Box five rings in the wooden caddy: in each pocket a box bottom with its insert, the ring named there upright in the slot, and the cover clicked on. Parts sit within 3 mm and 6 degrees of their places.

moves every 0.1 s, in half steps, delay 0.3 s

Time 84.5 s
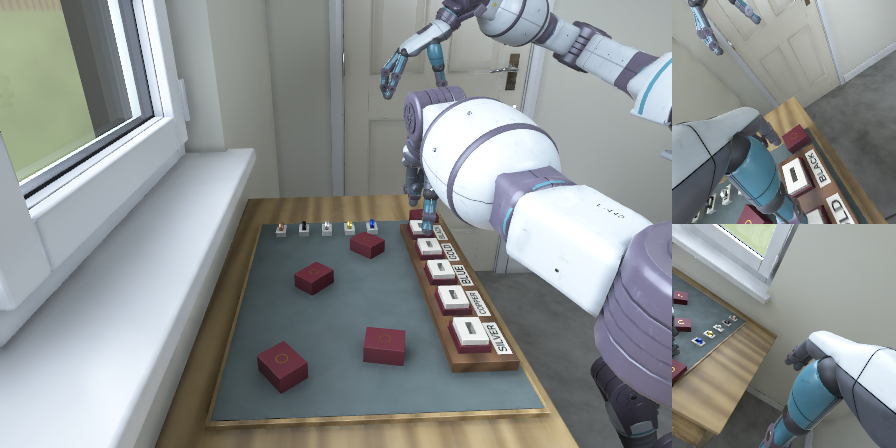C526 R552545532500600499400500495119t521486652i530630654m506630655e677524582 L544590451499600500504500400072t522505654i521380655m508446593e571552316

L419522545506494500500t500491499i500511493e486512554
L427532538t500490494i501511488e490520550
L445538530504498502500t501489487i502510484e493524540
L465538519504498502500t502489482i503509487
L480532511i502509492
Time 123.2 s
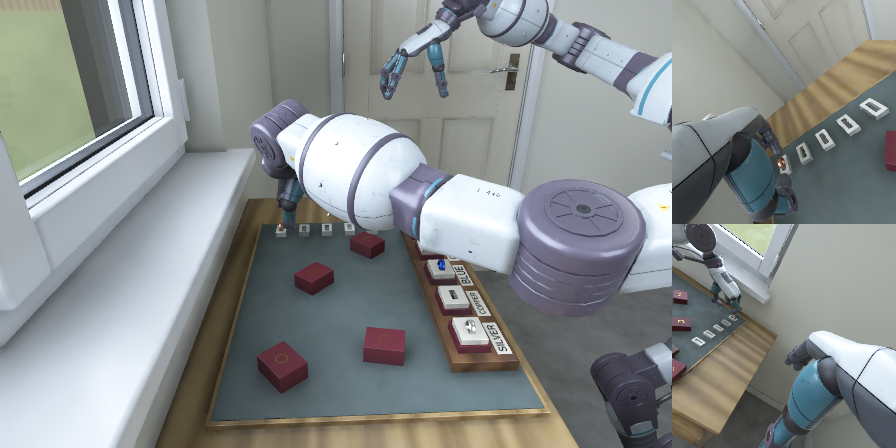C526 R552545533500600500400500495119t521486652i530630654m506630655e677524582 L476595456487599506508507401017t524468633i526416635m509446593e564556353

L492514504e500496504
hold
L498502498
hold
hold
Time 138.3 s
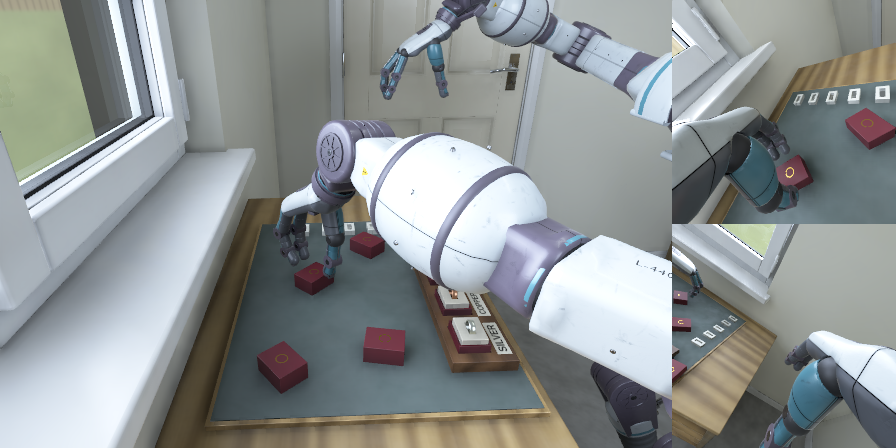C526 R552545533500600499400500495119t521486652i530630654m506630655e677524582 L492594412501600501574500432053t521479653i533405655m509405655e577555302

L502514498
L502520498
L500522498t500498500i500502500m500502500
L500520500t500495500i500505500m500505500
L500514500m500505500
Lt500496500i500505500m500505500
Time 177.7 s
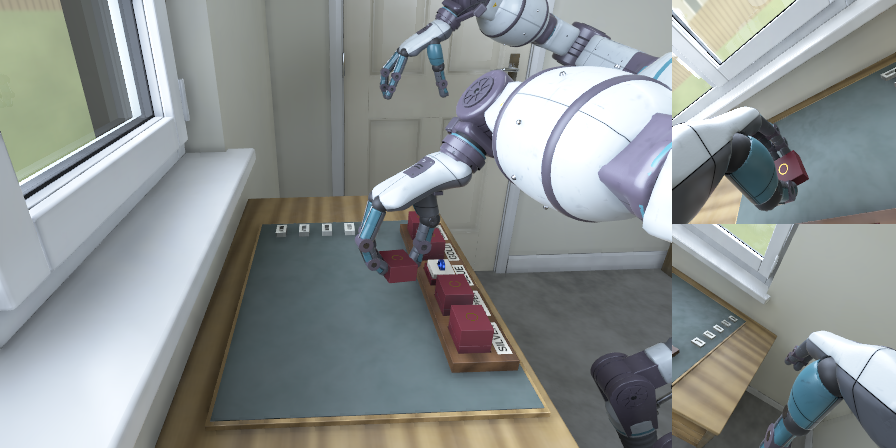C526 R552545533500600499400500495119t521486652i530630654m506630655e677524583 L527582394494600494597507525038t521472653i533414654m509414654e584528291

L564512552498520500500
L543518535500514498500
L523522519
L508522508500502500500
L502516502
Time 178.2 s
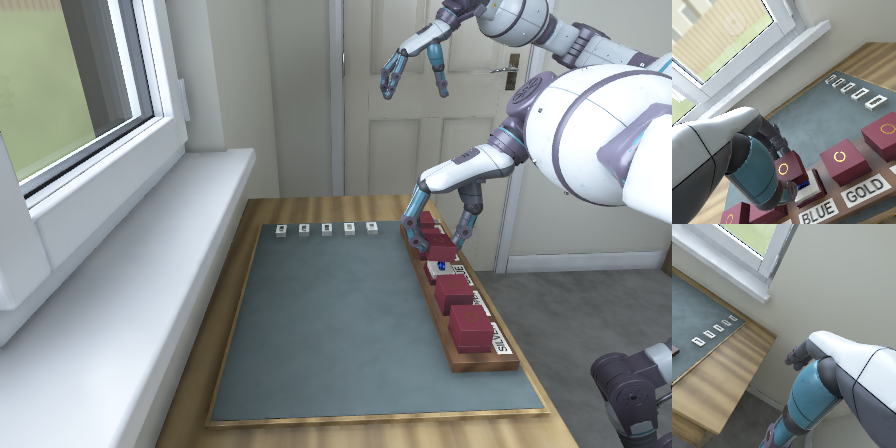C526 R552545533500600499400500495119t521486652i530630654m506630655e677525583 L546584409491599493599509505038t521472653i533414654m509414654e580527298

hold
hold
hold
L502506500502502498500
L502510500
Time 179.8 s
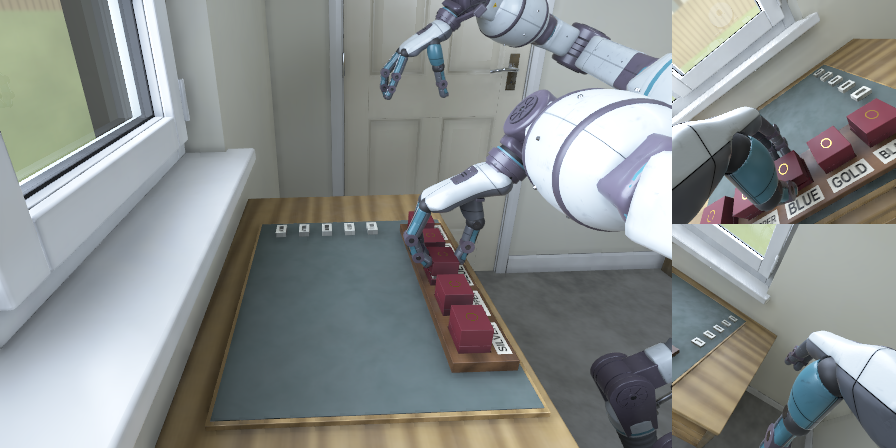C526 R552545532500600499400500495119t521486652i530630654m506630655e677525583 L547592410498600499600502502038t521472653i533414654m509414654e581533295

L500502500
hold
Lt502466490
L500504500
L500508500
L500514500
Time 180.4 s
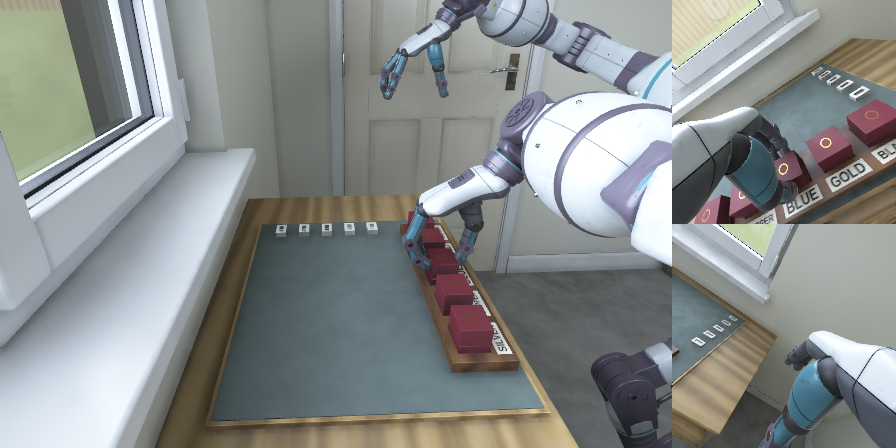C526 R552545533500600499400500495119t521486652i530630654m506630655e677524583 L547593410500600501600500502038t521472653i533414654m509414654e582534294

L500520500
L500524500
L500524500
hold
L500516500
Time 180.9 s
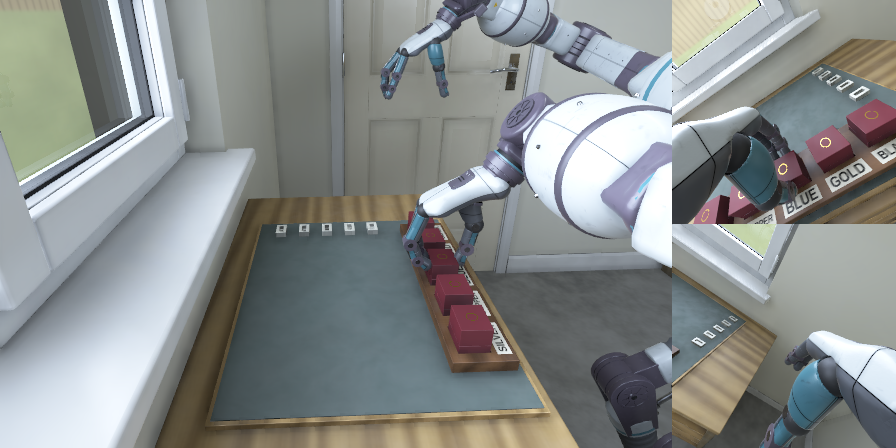C526 R552545532500600499400500495119t521486652i530630654m506630655e677524583 L547593410500600501600500502038t521472653i533414654m509414654e582535294

L500510500
L500504500
L500500500
L500500500
hold
L500500500
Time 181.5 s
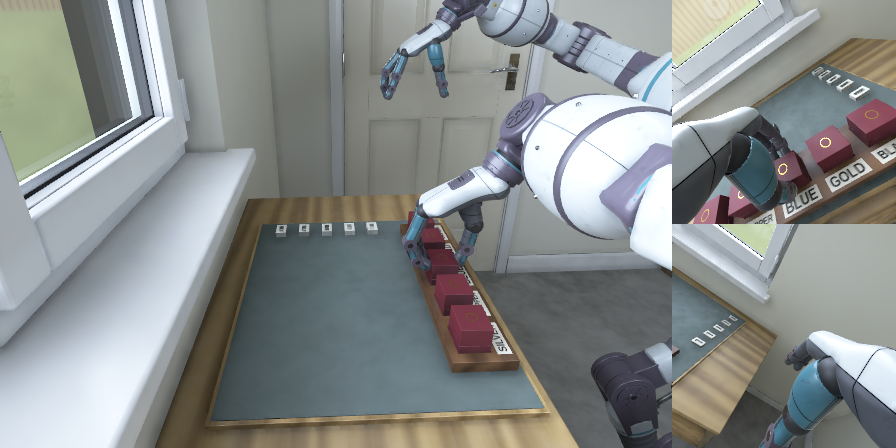C526 R552545533500600499400500495119t521486652i530630654m506630655e677524583 L547593410500600501600500502038t520472653i533414654m509414654e582535294

hold
Lt503474493i499513497m500512496
Lt501491498i500505499m500504499
L500500500500502500500t500501500i500499500m499500500
Lm500499500
Li500499500
Lt499500500m500499500
Lt500502500i500497500m500497500
Lt500504500i500496500m500496500
L500496500t500504500i499496500
L500486500t500502500i500498500e500486502
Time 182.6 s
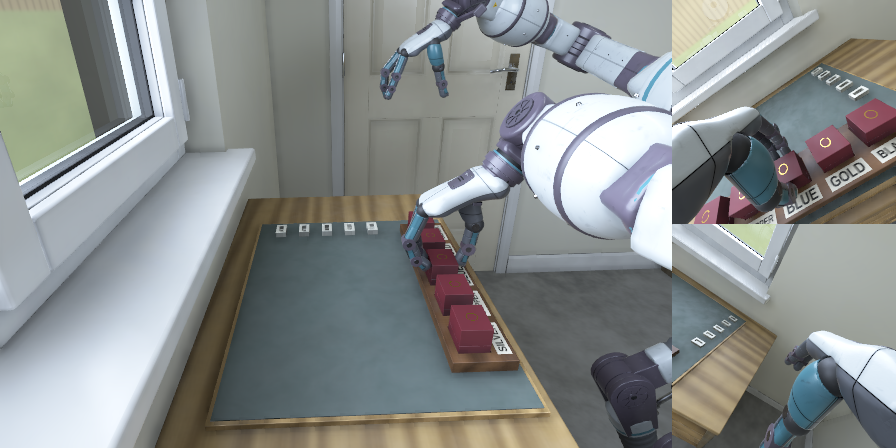C526 R552545533500600499400500495119t521486652i530630654m506630655e677524583 L547593410500600501600500502043t520475653i534412655m509411655e582535293

L500472498500498500500t501500500e502476498
L502454494t501499500
L504436486t501501500i500498500m500498500
L511426470t500504500i500494500m500495500
L516426451t500508500i500491500m500491500e537462455
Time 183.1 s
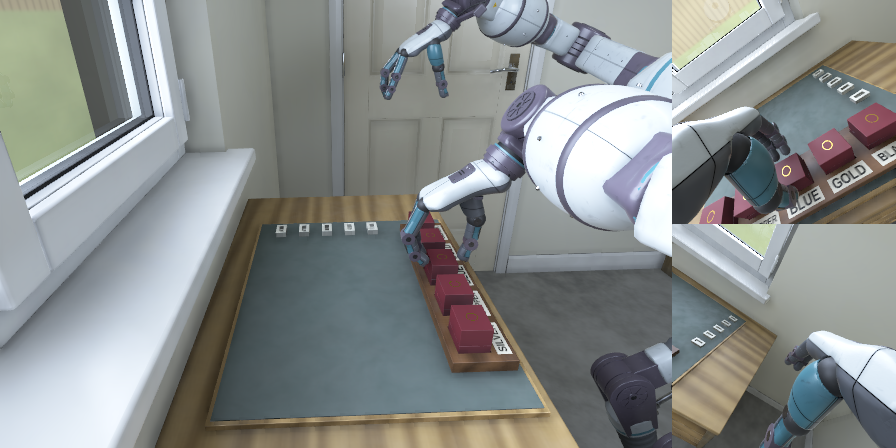C526 R552545533500600499400500495119t521486652i530630654m506630655e677525583 L547589409500600501600500502050t521478653i533408655m509408655e582533293

L520430435t500510500i500489500m500490500e550460440
L522440427t500511500i500489500m500489500
L522454431t500510500i500490500m500490500
L518466439
L515480454
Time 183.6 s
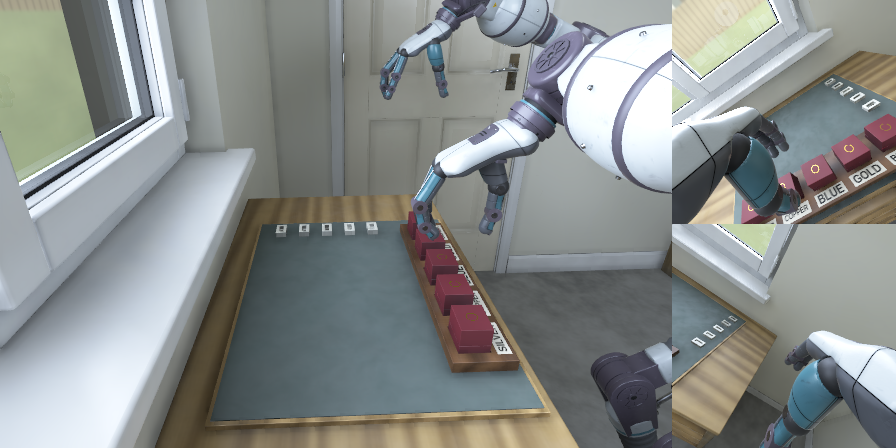C526 R552545533500600499400500495119t521486652i530630654m506630655e677524583 L550571399500600501600500502068t521486653i533397655m509398655e589524285

L511490466
L507498480
L504502490
hold
hold
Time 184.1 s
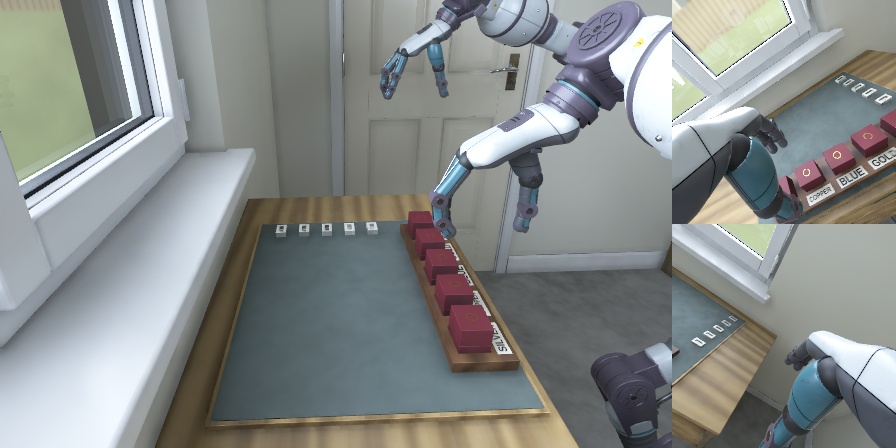C526 R552545532500600499400500495119t521486652i530630654m506630655e677524583 L555565386500600502600500502084t521494653i533389655m509389655e601523272

hold
hold
L500500498
hold
hold
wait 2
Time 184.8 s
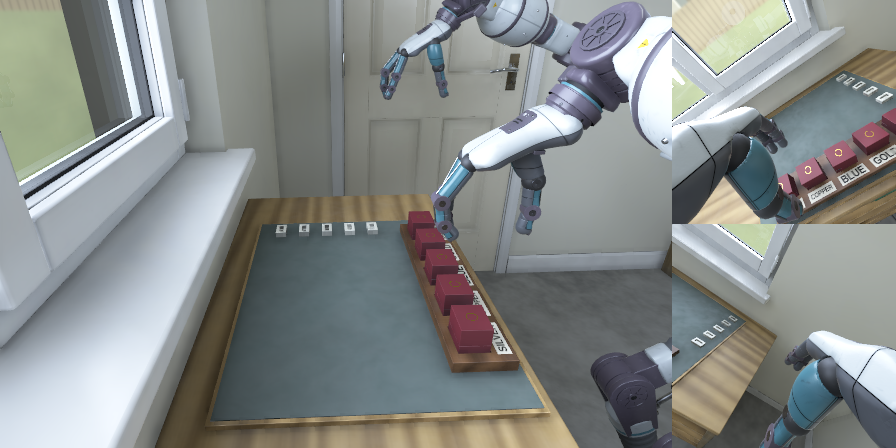C526 R552545533500600499400500495119t521486652i530630654m506630655e677524583 L555565385500600501600500502084t521494653i533389655m509389655e602523271

hold
hold
hold
hold
hold
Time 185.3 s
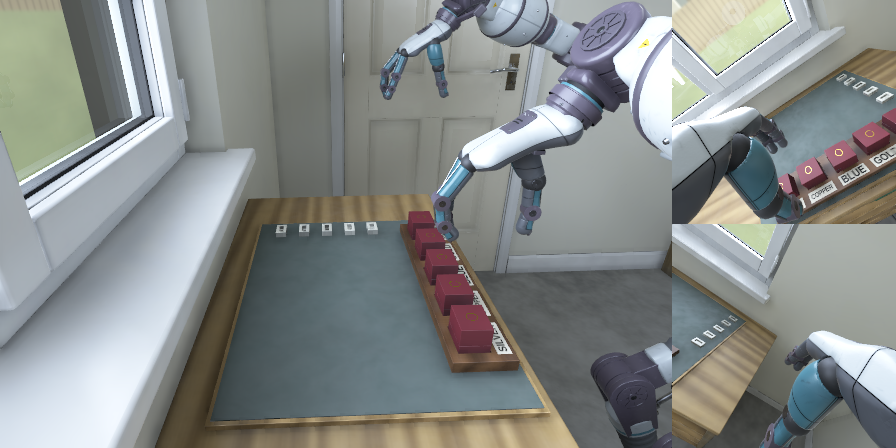C526 R552545533500600499400500495119t521486652i530630654m506630655e677524583 L555565385500600501600500502084t521494653i533389655m509389655e602523271

hold
hold
hold
hold
hold
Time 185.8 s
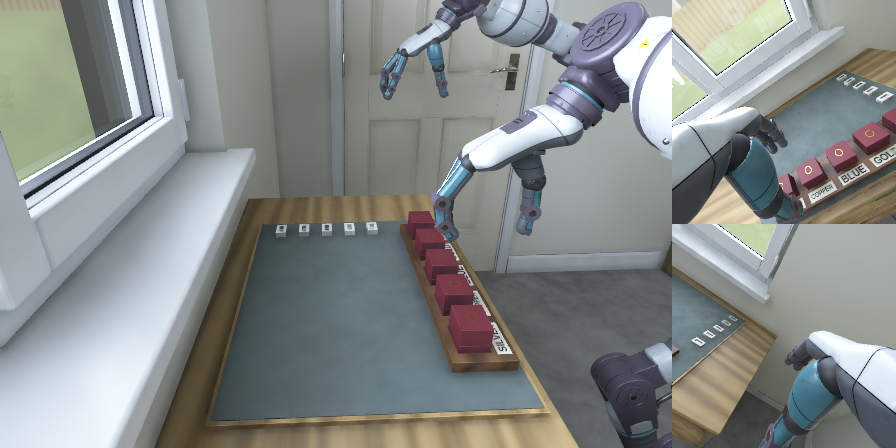C526 R552545533500600499400500495119t521486652i530630654m506630655e677524583 L555565385500600501600500502084t521494653i533389655m509389655e602523271

done
